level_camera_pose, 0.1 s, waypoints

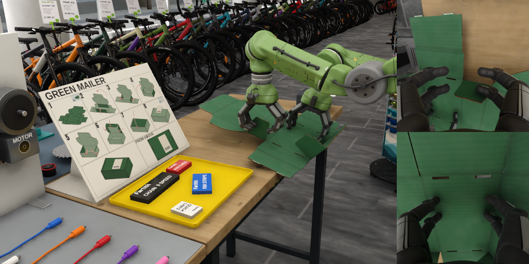R 341 477 1321, -23 96 14, 81 27 -52, 86, tips 18 -51 147, 18 51 146, -18 51 147, -18 -52 146. L 177 430 1196, 2 100 -1, -85 2 53, 48, tips 18 32 131, 18 -32 131, -18 -32 131, -18 32 131. Base. Camera 1341, -1 34 94, 100 4 0
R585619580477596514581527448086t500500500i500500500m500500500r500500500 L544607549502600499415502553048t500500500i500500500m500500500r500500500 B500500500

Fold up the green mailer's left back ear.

R585623581477596514581527448072i500486501m500497501r500510501 L549611559496600503415495553048i500499500m500499500 B501500500
